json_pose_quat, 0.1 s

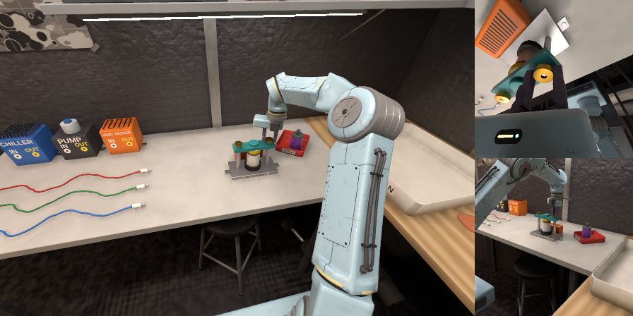R 624 -104 986, 0 0 -100, -43 -90 0, 29. Base. Head -12 40. Camera 23 166 1426, 75 -16 -64, -21 -98 0
{"arm": {"position": [0.624, -0.104, 0.986], "rotation": [0.000, -0.975, 0.221, -0.002], "gripper": 0.029}, "base": [0.000, 0.000, 0.000], "head": [-0.215, 0.692]}

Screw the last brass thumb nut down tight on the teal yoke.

{"arm": {"position": [0.622, -0.103, 0.986], "rotation": [0.000, -0.951, 0.308, -0.002], "gripper": 0.000}, "head": [-0.216, 0.692]}
